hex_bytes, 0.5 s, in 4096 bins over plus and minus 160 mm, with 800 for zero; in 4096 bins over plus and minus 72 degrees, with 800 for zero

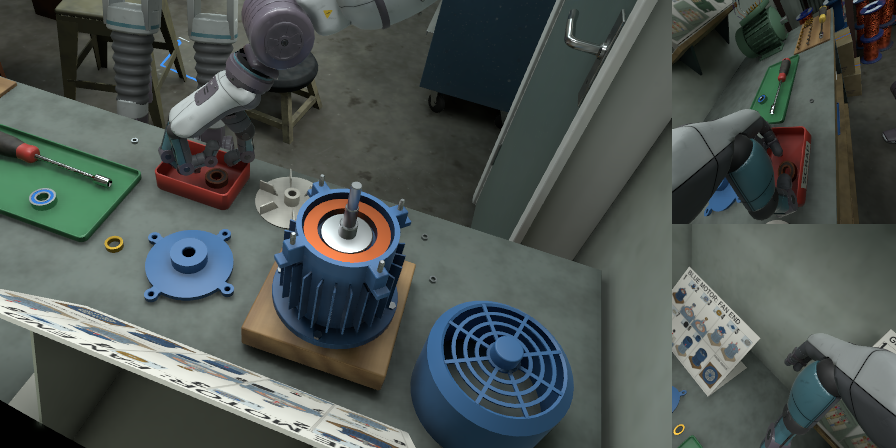R -383 257 433, 0 100 0, -4 0 -100, 119, tips 21 -14 152, 30 130 154, 6 130 155. L -117 593 636, 14 99 -2, 94 -13 31, 18, tips 24 -31 133, 25 -86 135, 9 -54 92. Base. Camera 621, 9 73 67, 99 -12 0

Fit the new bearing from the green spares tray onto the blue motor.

8008008008008008000008008008008008008008008008007C87BE4B8816810801D5E800800800800800800800800800800800800
